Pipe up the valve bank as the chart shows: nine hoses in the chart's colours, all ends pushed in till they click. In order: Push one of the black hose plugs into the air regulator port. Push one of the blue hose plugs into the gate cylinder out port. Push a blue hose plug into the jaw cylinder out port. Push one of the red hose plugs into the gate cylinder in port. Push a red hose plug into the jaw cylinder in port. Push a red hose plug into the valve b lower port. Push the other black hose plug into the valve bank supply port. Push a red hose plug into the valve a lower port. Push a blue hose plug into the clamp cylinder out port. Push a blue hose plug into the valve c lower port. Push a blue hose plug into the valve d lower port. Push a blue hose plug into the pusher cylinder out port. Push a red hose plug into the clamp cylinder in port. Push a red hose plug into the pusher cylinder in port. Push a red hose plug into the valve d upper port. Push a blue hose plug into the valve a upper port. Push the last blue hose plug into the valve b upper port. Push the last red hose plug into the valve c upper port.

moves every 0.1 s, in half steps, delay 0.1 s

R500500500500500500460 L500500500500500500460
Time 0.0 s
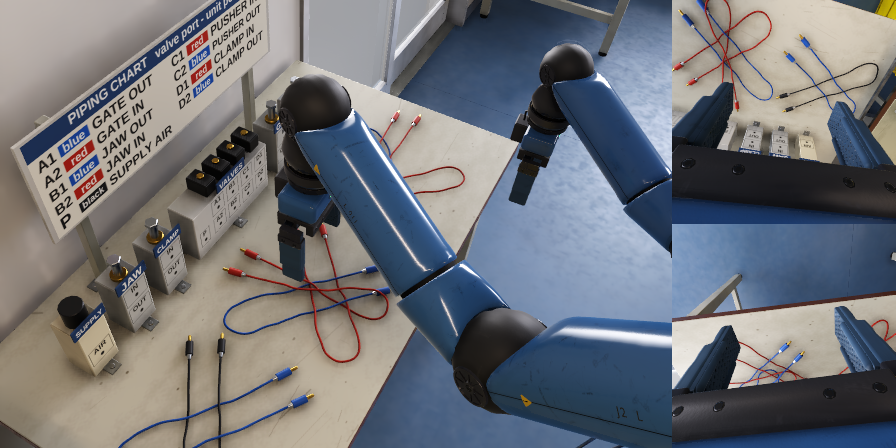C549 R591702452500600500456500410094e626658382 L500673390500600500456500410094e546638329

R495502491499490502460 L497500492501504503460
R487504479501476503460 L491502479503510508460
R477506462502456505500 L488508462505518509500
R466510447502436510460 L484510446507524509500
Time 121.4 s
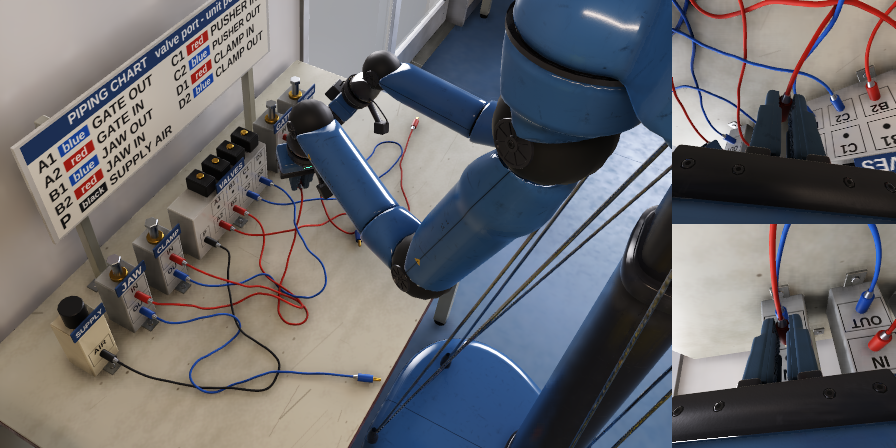C549 R503742532454585526451500413013e597690471 L491734481488594531407500465012e540686394

R504492500491500485500 L474470532500428500500
R503490499493500486500 L473478534500430500500
R499490502493500486500 L468508534500440500500
R497490503493500486500 L465538531500456500500
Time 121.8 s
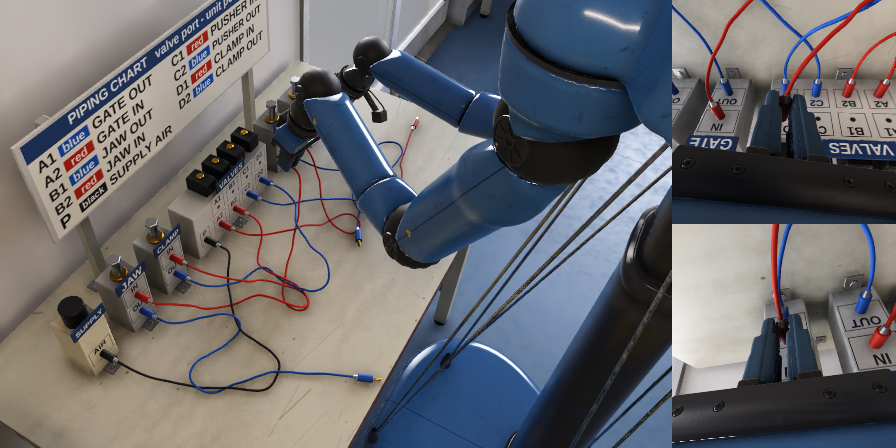C549 R504739533464591520451500413013e590688476 L484730489473594519442499419012e536680407

R494490504 L472546521502476501500
R494494504 L483538510
R497496503 L492520503
hold
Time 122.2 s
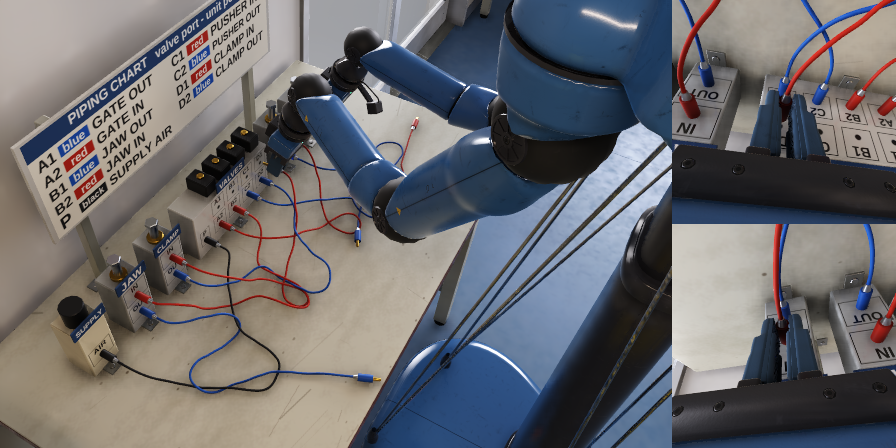C549 R502738534468593518451500413013e588687478 L479738492470594516451500413012e534678412

hold
hold
hold
hold
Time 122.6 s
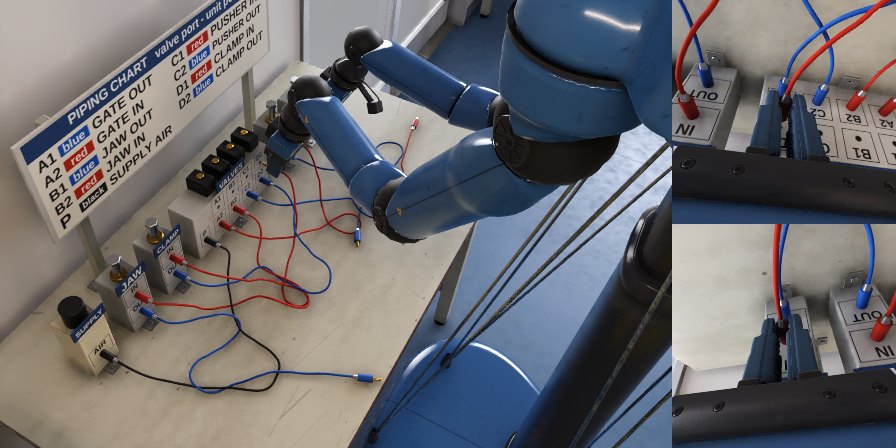C549 R503738534468593519451500413013e588687478 L479738492470594517451500413012e534677412

L500500500
L498500499
hold
hold
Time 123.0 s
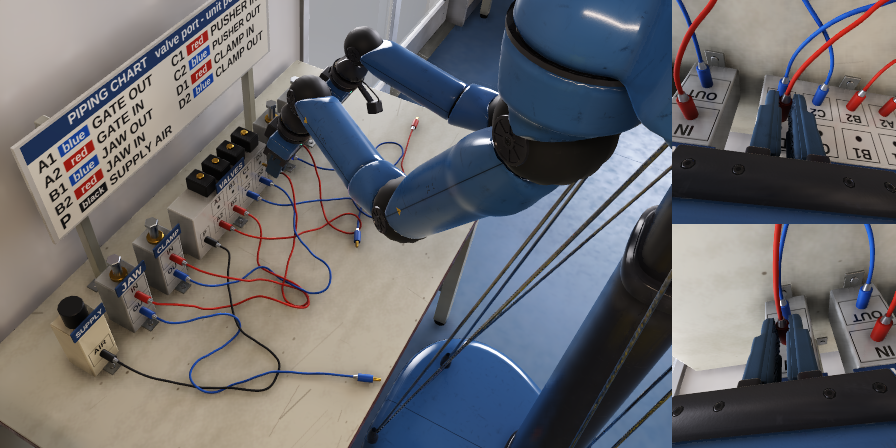C549 R502738534468593519451500413013e588687478 L479738492470594517451500413012e534677412

hold
hold
hold
hold
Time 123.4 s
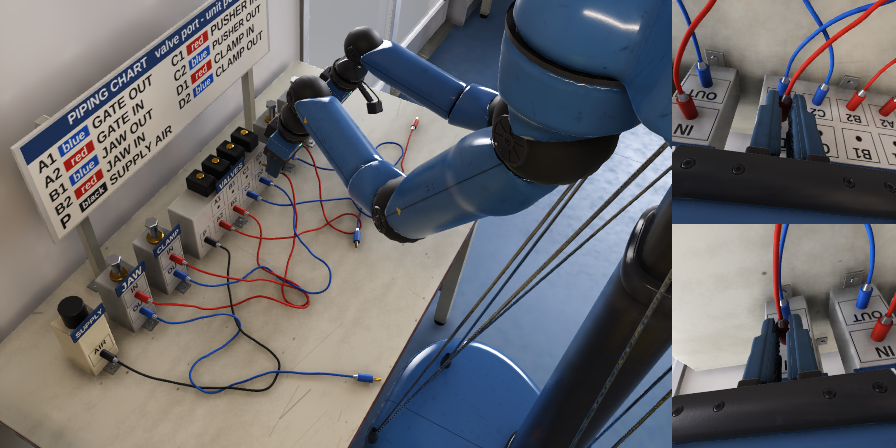C549 R502738534468593519451500413013e588687478 L479738492470594517451500413012e533677412

hold
R495498502
R487498505
R484498508
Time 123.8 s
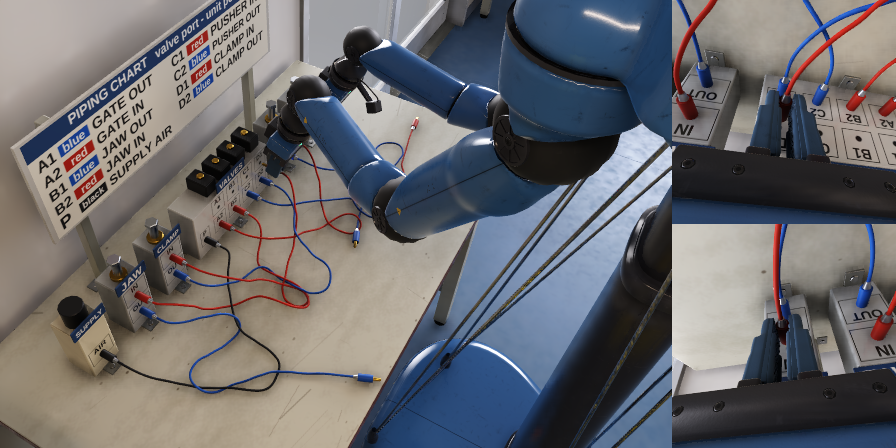C549 R502738534467593519451500413013e587687478 L479738492470594517451500413012e533677412

R483500510
R479498513
R477498514503500503500 L499500502
R474498515504500506500
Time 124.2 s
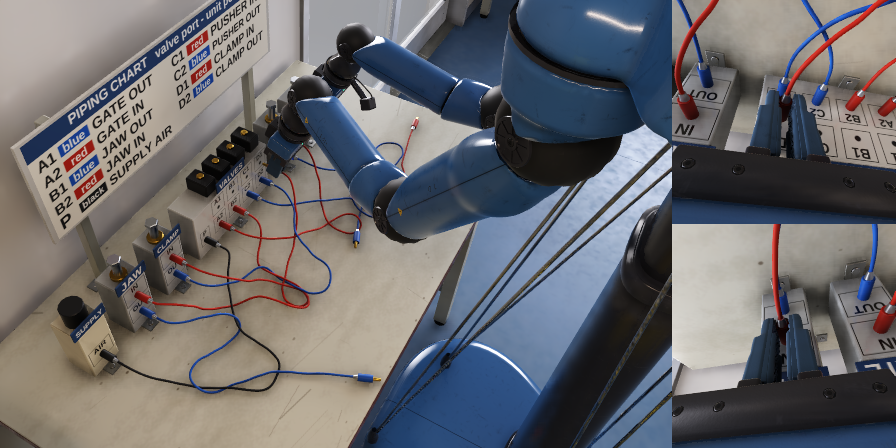C549 R499738535469593518451500413013e584686480 L480738492470594517451500413012e534677412

R471496518
R474494515 L497502503499500497500
R479494513
R488496508502500505500
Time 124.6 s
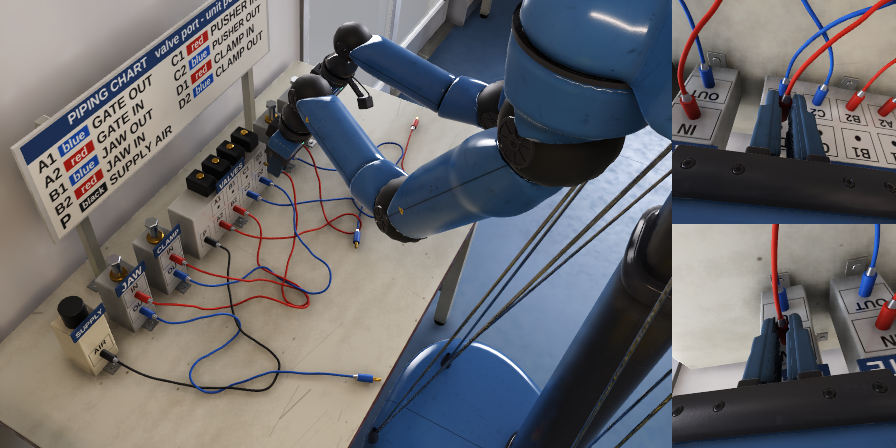C549 R498738536469593518451500413013e582685481 L480738492471594517451500413012e533677412

R497498503501500503500
R497498501
hold
hold
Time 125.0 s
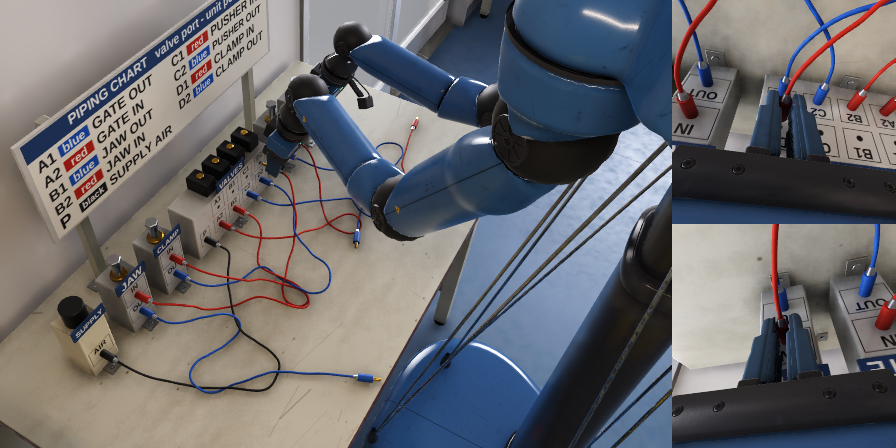C549 R498738536469593518451500413013e583685481 L479738493471594516451500413012e533677412

R500498500500500500500
hold
hold
hold
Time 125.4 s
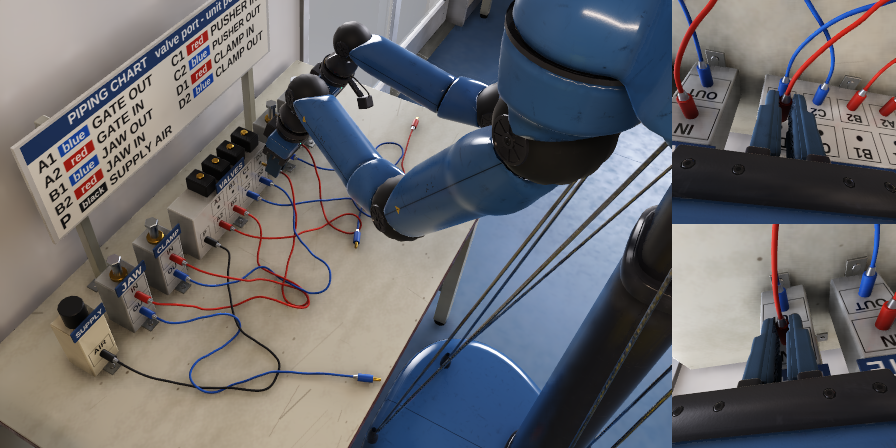C549 R498738536469593518451500413013e583685481 L479738493471594516451500413012e533677412

R501500498500500500522 L496498500
L490498504
L485498509
L483498510
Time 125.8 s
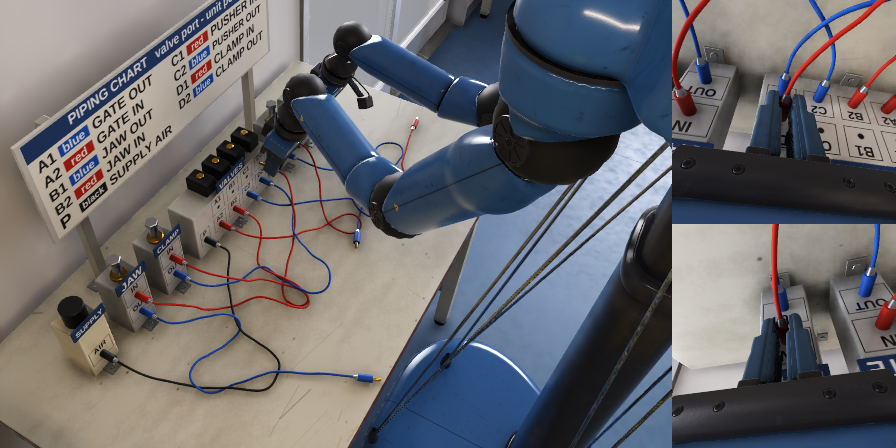C549 R498738536469593518451500413013e583685481 L477738493472595516451500413012e532676414

L481498509503500503500
L479496513504500506500
R499500502 L479494513504500506500
L475492513504500506500
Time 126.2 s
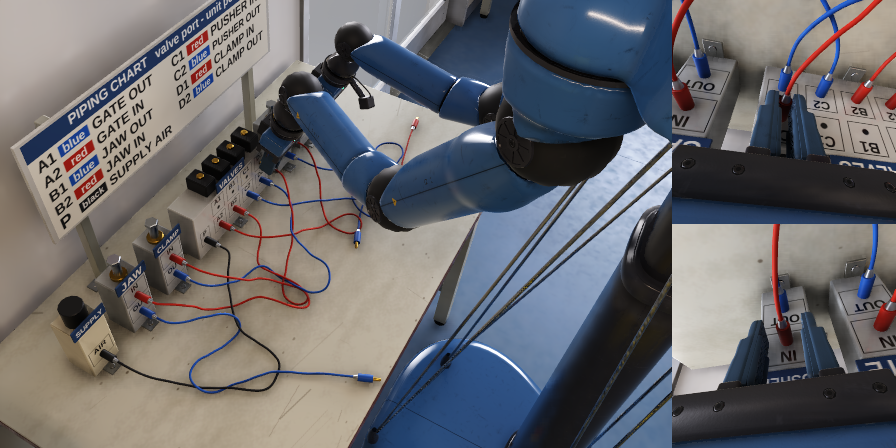C549 R499738535469593518451500413035e583685481 L476738494471594516451500413012e531675415

L473490517
L477488514504498506500
L477488514507500509500
L478488512507500509500
